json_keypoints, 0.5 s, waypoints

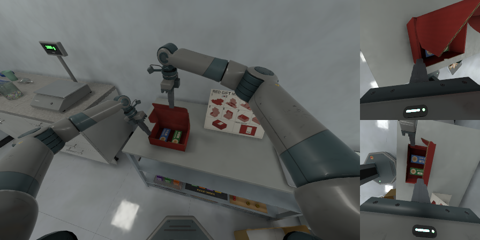R 658 48 302, 1 0 -100, 97 -24 1, 0. L 634 208 90, -10 -42 -90, -22 -88 43, 0. Base. Head 0 45. Camera 133 1 716, 71 0 -71, 0 -100 0
{"right": {"points": [656.4, 48.4, 422.4, 648.2, 50.4, 302.3, 667.6, 45.7, 302.6]}, "left": {"points": [646.3, 258.3, 198.8, 632.2, 199.5, 94.7, 636.6, 217.0, 86.1]}, "base": [0.0, 0.0, 0.000], "head": [0.002, 0.786]}

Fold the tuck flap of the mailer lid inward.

{"right": {"points": [642.7, 52.2, 354.3, 633.1, 54.2, 234.3, 652.9, 49.4, 234.4]}, "left": {"points": [646.9, 257.5, 192.7, 632.6, 199.3, 88.3, 637.0, 216.9, 79.8]}, "head": [0.004, 0.786]}
